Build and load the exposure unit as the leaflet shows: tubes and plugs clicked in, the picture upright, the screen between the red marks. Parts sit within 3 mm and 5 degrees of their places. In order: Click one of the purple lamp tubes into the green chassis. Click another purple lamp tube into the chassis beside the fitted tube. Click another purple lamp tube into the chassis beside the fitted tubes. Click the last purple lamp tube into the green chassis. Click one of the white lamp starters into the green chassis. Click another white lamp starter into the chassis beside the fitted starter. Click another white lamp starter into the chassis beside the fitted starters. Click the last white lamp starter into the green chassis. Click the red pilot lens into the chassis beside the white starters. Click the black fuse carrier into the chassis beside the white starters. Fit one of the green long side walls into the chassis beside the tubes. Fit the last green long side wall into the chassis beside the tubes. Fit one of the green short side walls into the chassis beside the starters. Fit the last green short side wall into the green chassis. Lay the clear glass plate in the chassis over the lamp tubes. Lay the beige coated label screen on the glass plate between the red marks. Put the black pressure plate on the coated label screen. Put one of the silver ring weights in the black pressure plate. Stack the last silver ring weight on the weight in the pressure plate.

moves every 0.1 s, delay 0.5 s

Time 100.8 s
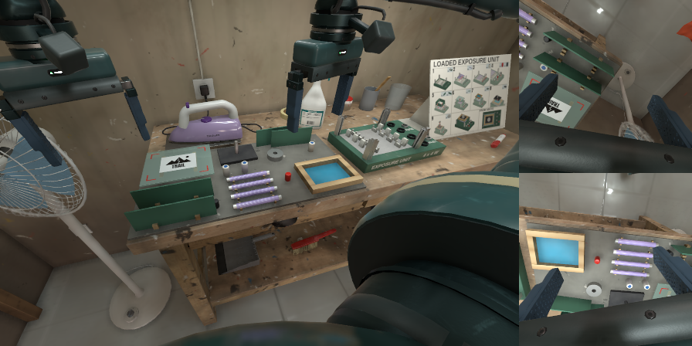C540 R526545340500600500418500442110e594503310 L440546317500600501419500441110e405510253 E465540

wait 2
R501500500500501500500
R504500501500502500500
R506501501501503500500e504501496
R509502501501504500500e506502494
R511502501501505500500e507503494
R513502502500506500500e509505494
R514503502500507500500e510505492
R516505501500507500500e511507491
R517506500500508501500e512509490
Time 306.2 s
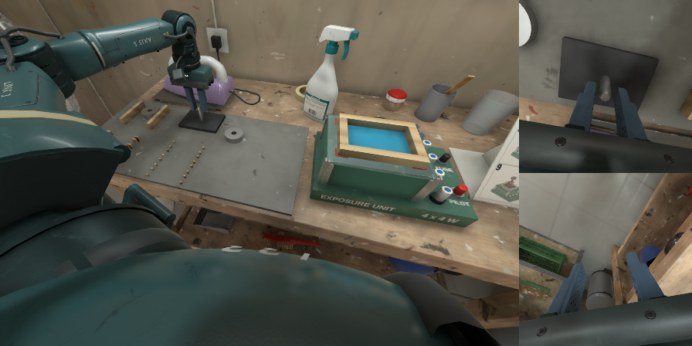C550 R613571228500600500459500591050e614536156 L453595392500600500403501524024e411538330 E536550

L500499500500500500476
hold
hold
L500500500
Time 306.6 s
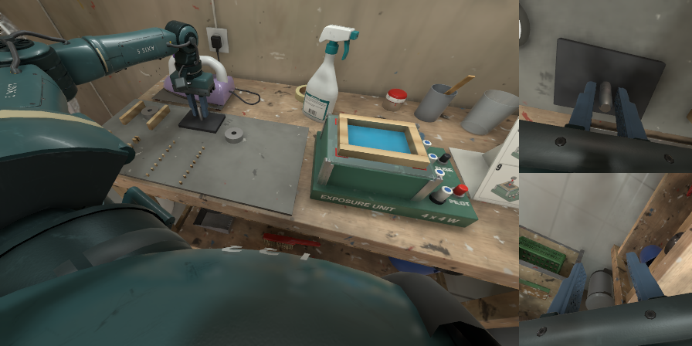C550 R613571228500600500459500591050e614536156 L453599392500600500403501524024e411538330 E536550

hold
hold
hold
hold
L501488500
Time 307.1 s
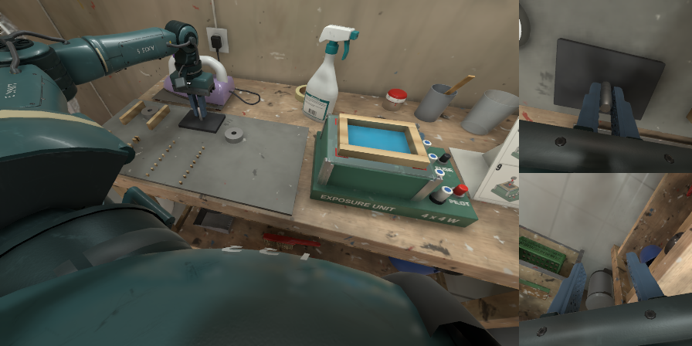C550 R613571228500600500459500591050e614536156 L453598392500600500403500524013e411538330 E536550

L503475499
L510462496
L518456491
L529458486
L538466482500499500500
L545477479e514491508
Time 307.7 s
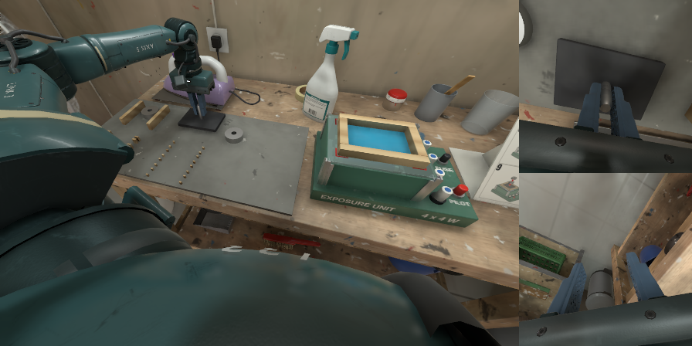C550 R613570228500600500459500591050e614536156 L453596392500600500403500524013e411538330 E536550

L548485477e518491510
L549489476
L549490476
L549489476
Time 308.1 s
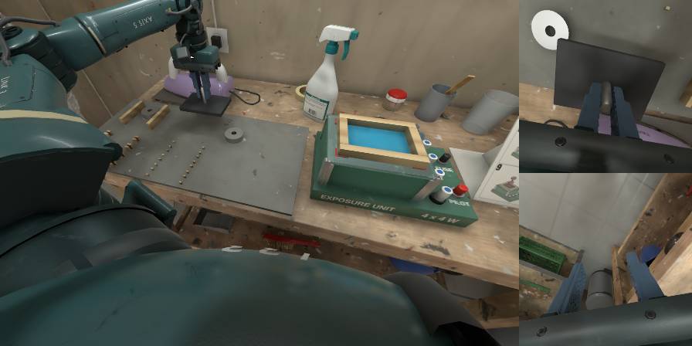C550 R613570228500600500459500591050e614536157 L464577387500600500403500524013e414534332 E536550

L549490476
L549490476500500500500
L550490476e535489510
L550490476
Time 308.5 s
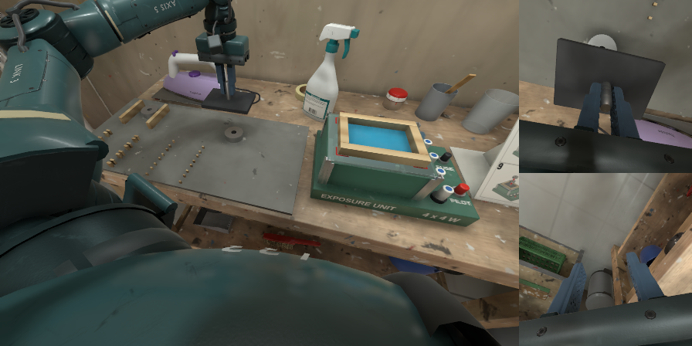C550 R613570228500600500459500591050e614536157 L482572378500600500403500523013e420531335 E536550

L549489476
L549489476
L549489476
L549490476500499500500
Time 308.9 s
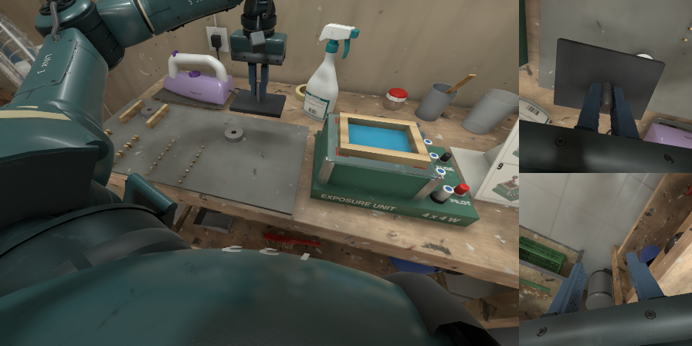C550 R613570228500600500459500591050e614536157 L502568368500600500403500523013e432528340 E536550

L549490476
L550490476
L549489477
L549489477e547488486
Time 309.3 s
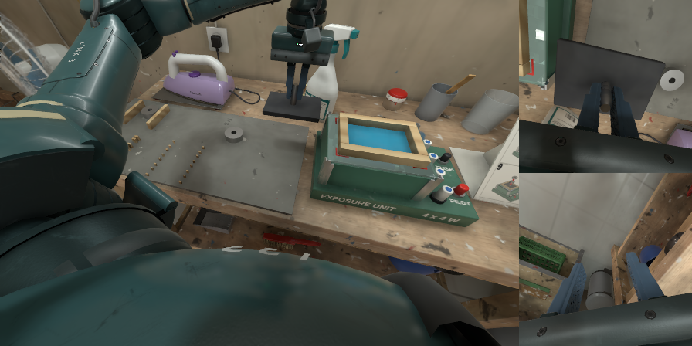C550 R613570228500600500459500591050e614536157 L523564358500600500403500523013e448524343 E536550

L548491477
L543500479
L535510483
L521515490
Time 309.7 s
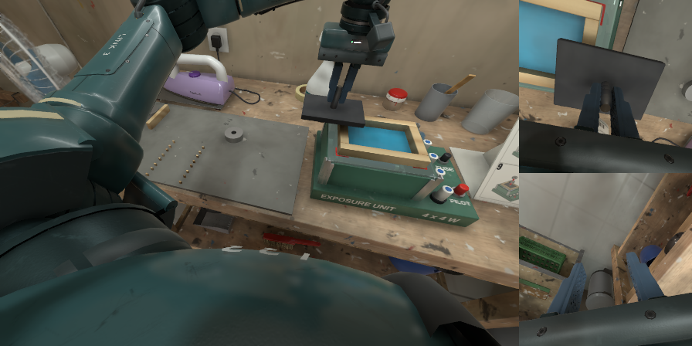C550 R613570228500600500459500591050e614536157 L543560348500600500403500522013e468521342 E536550

L508515496
L501510499
L500506500
L500502500
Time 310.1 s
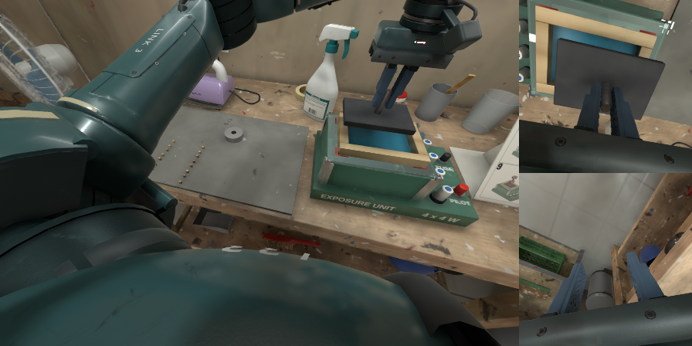C550 R613570228500600500459500591050e614536157 L564559338500600500403500523013e490518335 E536550

hold
hold
L500503501
L500507500
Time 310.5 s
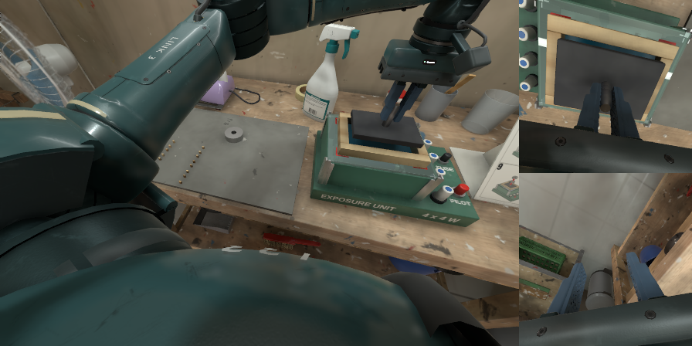C550 R613570228500600500459500591050e614536157 L566563337500600500403500523013e492520334 E536550

L500509500
L500508500
L500508500
L500510500
L500509500
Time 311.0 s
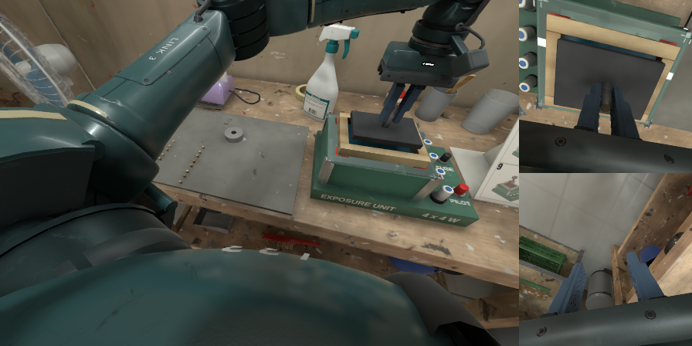C550 R613570228500600500459500591050e614536157 L566564337500600500403500523013e492521334 E536550

L500507500
hold
hold
hold
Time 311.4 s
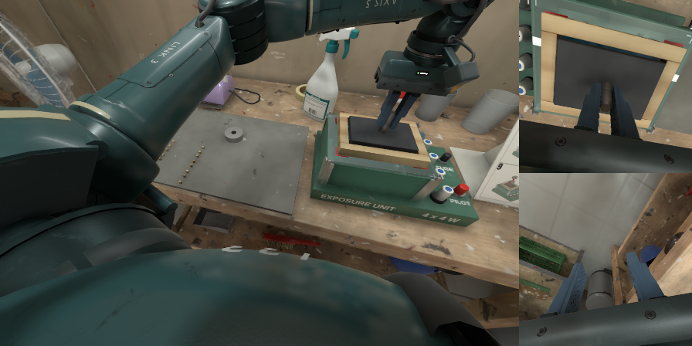C550 R613570228500600500459500591050e614536157 L566568337500600500403500523013e491523335 E536550

L500501500500500500511
L500500500
hold
L500498500
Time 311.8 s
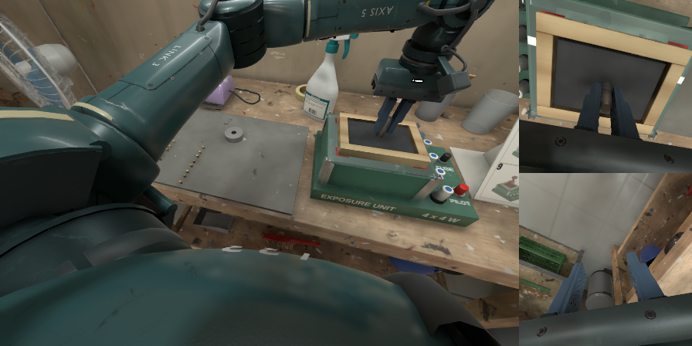C550 R613570228500600500459500591050e614536157 L566570337500600500403500523013e491524335 E536550

L500488500
L500476500
L497463501
L491460503500500500540
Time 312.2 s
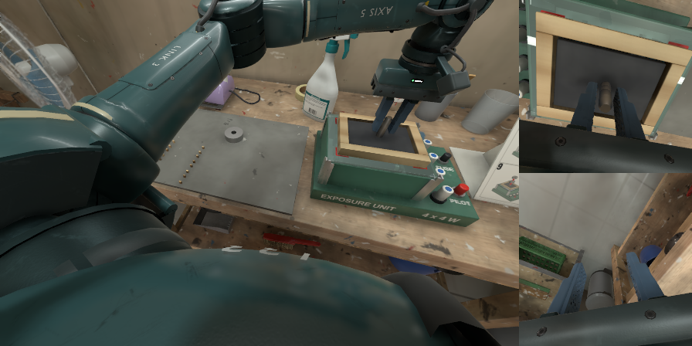C550 R613570228500600500459500591050e614536157 L566570337500600499403501522024e491524335 E536550

L476475509500500500540
L462498515500501501540
L455515519500501501538
L455522518
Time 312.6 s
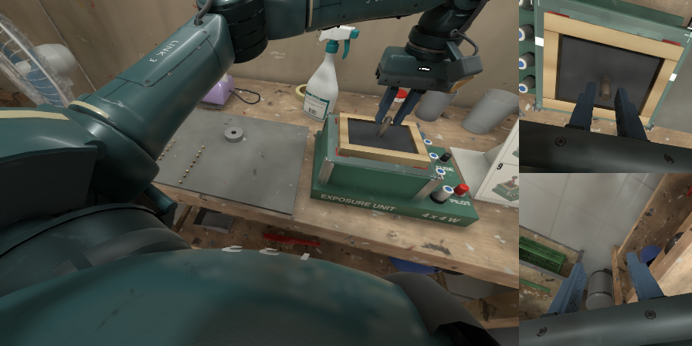C550 R613570228500600500459500591050e614536157 L566564337500600500403500522024e491522335 E536550

L456524517
L455524518
L455524518e454510506
L456525517
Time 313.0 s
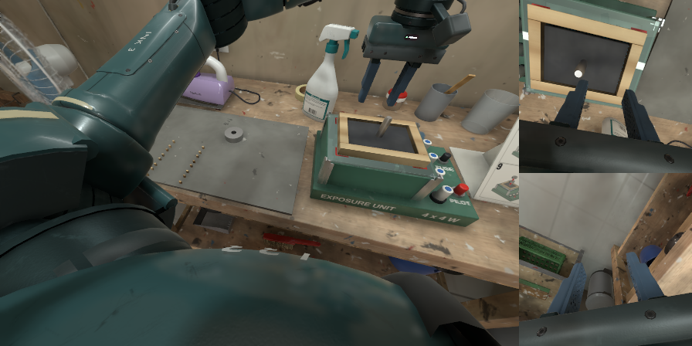C550 R613570228500600500459500591050e614536157 L552557343500600500403500523052e479519339 E536550

L456524517500501500500
L456524518
L455524518
L455524517
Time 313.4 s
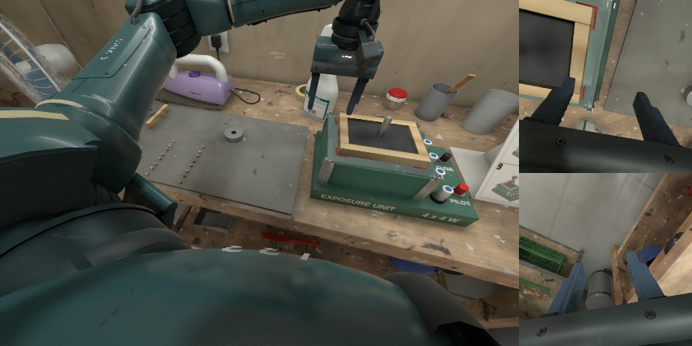C550 R613570228500600500459500591050e614536157 L536566349500600500403500524072e464524343 E536550

L456524517
L456524518
L456524518500501501500
L456523517
